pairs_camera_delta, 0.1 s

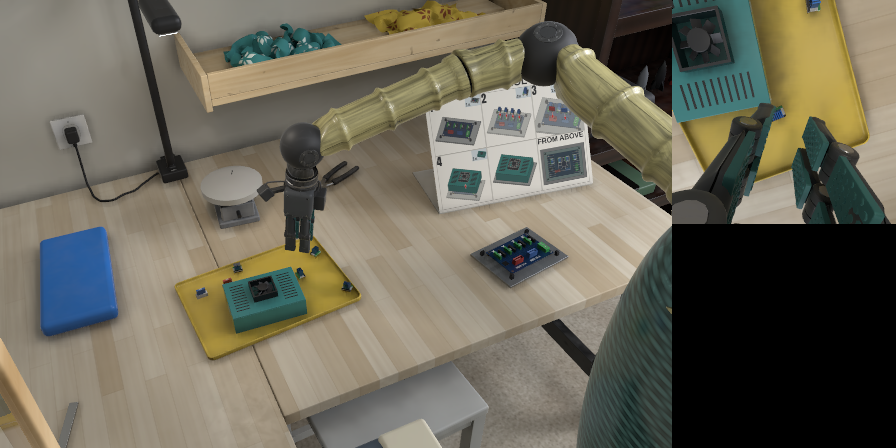R -77 29 1332, -7 75 65, 14 -64 75, 28. Camera 958, -4 -78 -62

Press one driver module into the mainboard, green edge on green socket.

position x=+4 y=+5 z=+6 rotation rx=-0.4 ry=-5.5 rz=-7.6
